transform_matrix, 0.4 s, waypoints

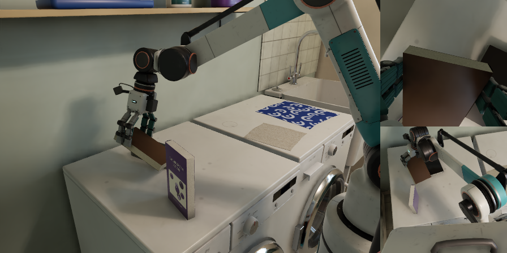R 665 292 113, 8 24 -97, 38 -90 -20, 111. Camera -45 719 495, 67 -63 -39, -69 -72 -1
matrix: 0.922 0.380 0.081 0.665 0.351 -0.904 0.244 0.292 0.166 -0.197 -0.966 0.113; gripper: 0.111

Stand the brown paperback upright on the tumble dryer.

matrix: 0.727 0.657 0.198 0.620 0.493 -0.701 0.515 0.245 0.477 -0.277 -0.834 0.152; gripper: 0.100
